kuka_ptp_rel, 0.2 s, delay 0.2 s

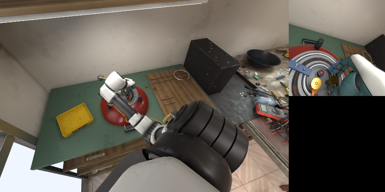R joints 14 11 99 -24 -98 62, 448 -385 147, 0 1 -100, 34 -94 -1, 28, tips 15 25 125, 24 68 126, 7 69 125, -10 41 65, -21 40 59. Torso joints 455. Base. Head -51 51. Camera 39 -63 732, 40 -49 -78, -78 -63 0

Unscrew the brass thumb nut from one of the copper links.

PTP_REL {A1 2.79, A2 -0.42, A3 -4.45, A4 -0.71, A5 -3.86, A6 7.50}
GRIP(28.1)
